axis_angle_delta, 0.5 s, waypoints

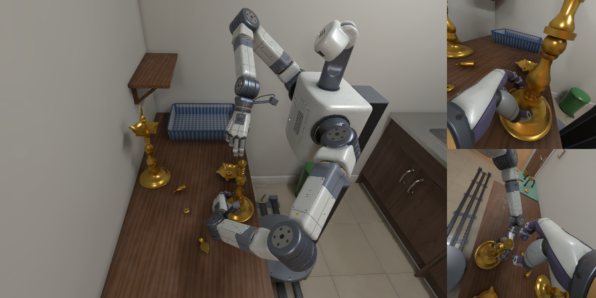R 352 91 1149, -4 -1 -100, 35 93 -3, 43, tips 15 18 125, 23 76 126, 7 75 125, -10 40 66, -21 39 60. L 364 117 855, -63 -45 -64, -49 86 -13, 62, tips 15 -8 124, 24 -85 126, 6 -86 125, -10 -40 66, -22 -39 59. Base. Camera 476 770 1721, -6 -76 -64, -100 5 4

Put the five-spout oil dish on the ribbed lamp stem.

right position: 2.6 -8.7 -5.9; rotation: -0.13 0.31 -0.94 36.2; thumb: 0.0 0.0 0.0; index: 0.0 0.0 0.0; middle: 0.0 0.0 0.0; ring: 0.0 -0.1 -0.1; little: 0.0 0.0 -0.1
left position: 4.1 3.7 4.5; rotation: 0.47 -0.88 -0.11 2.8; gripper: 6.2; thumb: 0.0 0.0 0.0; index: 0.0 0.0 0.0; middle: 0.0 0.0 0.0; ring: 0.0 0.0 0.0; little: 0.0 0.0 0.0
base: 0.0 0.0 0.0
